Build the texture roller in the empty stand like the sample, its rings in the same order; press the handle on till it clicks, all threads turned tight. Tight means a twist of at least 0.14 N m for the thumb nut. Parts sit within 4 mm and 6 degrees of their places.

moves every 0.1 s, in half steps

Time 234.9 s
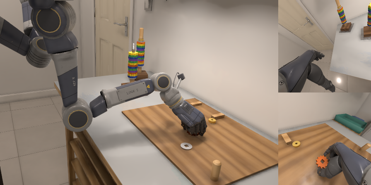C522 R556619460521593530581500442033t515513625i515578626m506544575r490540566l479539559e452594434 L396565567500600500459500409096t515512623i521394624m504394625r487393622l472396602e408558488

Rt500505500i500494500
Rt500505499i500492499
hold
Rt500503500i501494499
Rt500508499i501489498m500500498r500500498l500500499
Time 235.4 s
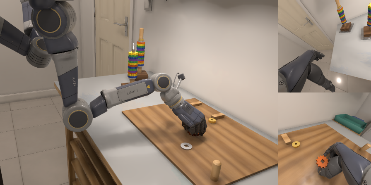C522 R556619460521593529581500441029t515515624i515575626m506544575r490540566l479539559e452594434 L396565567500600500459500409096t515512623i521394624m504394625r487393622l472396602e408558488

Rt500514498i501484497m500500497r500500497l501500497
R496498502t500515498i501483497m500500497r500500497
R497482501m500500497r500500497l501501497
R496458502500498500500m500500497r500500497
R490432513500494500500t501515498m500500497r500500497l500500498
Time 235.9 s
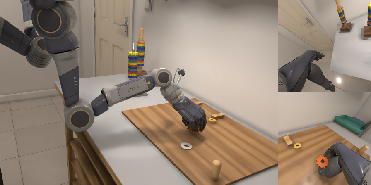C522 R556613461520593530582500442028t515516624i514573626m507544569r490540561l479540555e454594434 L396565567500600500459500409096t515512623i521394624m504394625r487393622l472396602e408558488

R482418526500490500500t501511499i502488498m500500497r500500497l500500498
R471420545500482500500t500507499i501492498m500500497l500501498
R460432562500474500500t500509499i501491498m500500497r500501498l500501498
R457442572500470500500t500509499i501492499
R454448577500470500500t500511499i501490499m500501498r500501499l500501499e526492504
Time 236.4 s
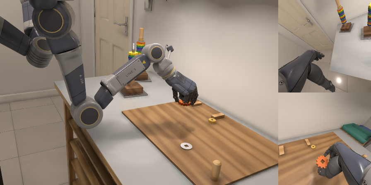C522 R546594477514593533592500461029t515515624i515574626m507544565r490541558l478541552e459592436 L396565567500600500459500409096t515512623i521394624m504394625r487393622l472396602e408558488

R453448579500470500500t501512498i502489498m500501498r500501499l500501499
R453448574502470501500t501513498i502487497r500501499
R454448577502468501500t501514498i502485497r500501499
R454448577500468500500t501516498i502484497m500500499r500501499l500500499
R454450577500470500500
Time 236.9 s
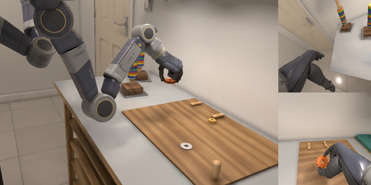C522 R533580499504593536599500490029t515515624i515573626m507545563r490542556l478542551e469589440 L396565567500600500459500409096t515512623i521394624m504394625r487393622l472396602e408558488

R453450579502470501500r499501499
R451448578502468501500
R452448576500468500500e548468536
R454450577500470500500
R454450577500470500500
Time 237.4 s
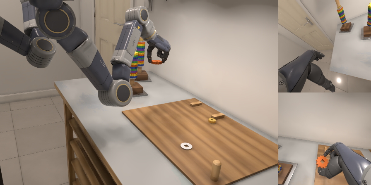C522 R520566521493593535598500520029t515515624i515573626m507545563r489543556l478542551e482580450 L396565567500600500459500409096t515512623i521394624m504394625r487393622l472396602e408558488

R454448577502470501500
R454448577502470501500
R451452578501468498500
R450458580501468498500
R451468582502468501500e511460548
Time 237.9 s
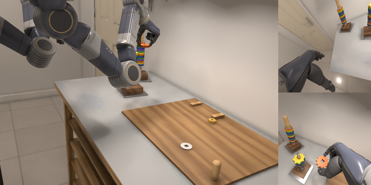C522 R509555541484594531589500545029t515515624i515573626m507545563r489543556l478542551e488569465 L396565567500600500459500409096t515512623i521394624m504394625r487393622l472396602e408558488

R451478582502470501500e504462544
R454488573503474499500e498472538
R460494562503478499500
R470500547500482500500
R477502535500486500500
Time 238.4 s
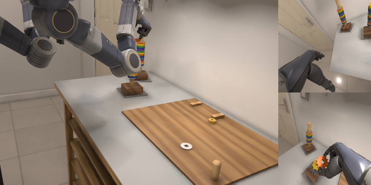C522 R497552561476593526575501566029t515515624i515573626m507545563r489543556l478542551e488561475 L396565567500600500459500409096t515512623i521394624m504394625r487393622l472396602e408558488

R484502523503492499500
R490500513502496501500
hold
hold
R498500499501500498500
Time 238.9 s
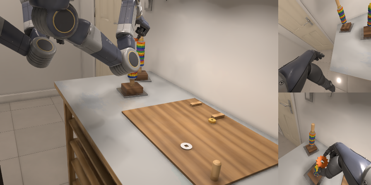C522 R495552564475593526573501569029t515515624i515573626m507545563r489543556l478542551e487560477 L396565567500600500459500409096t515512623i521394624m504394625r487393622l472396602e408558488

Rt502516498i501485497
hold
hold
R499512495500502500500
R500528493t501511499i502489498
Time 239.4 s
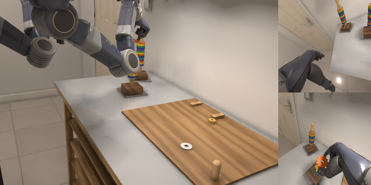C522 R495555564475593526573500568029t516515625i515573626m507545563r489543556l478542551e487561476 L396565567500600500459500409096t515512623i521394624m504394625r487393622l472396602e408558488

R499538497t500507499i501493499
R498542499t500508499i501492499m500500501r500500501l501500501
R497538498t501510499i501490499
R497530498t501509499i501492499
R498520499t500503500i500497500m500500499r500500499l500500499
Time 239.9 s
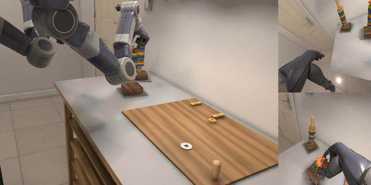C522 R495565564475593526573500568029t516515625i515574626m507545564r490543557l478542552e484568472 L396565567500600500459500409096t515512623i521394624m504394625r487393622l472396602e408558488

R498512499t500499500i500501500m500500499
Rt500497500i500502500
Rt500496500i500503500
Rt500496500i500504500
Rt499498500i500506500m500499505r500500503l501498502
